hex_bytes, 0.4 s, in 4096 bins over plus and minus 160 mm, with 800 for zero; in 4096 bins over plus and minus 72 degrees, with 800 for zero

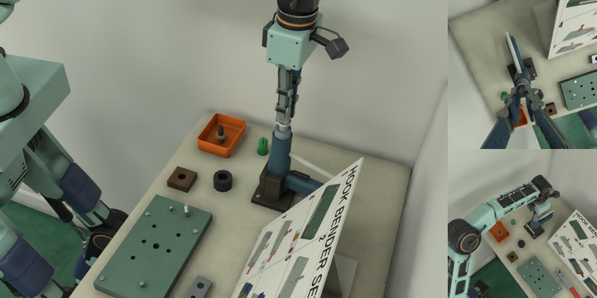R 113 563 696, -1 100 0, -47 0 -88, 11. Base. Camera 791, 0 69 72, 100 0 0

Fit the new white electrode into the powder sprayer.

8007FD8B3800800800FFF800800800
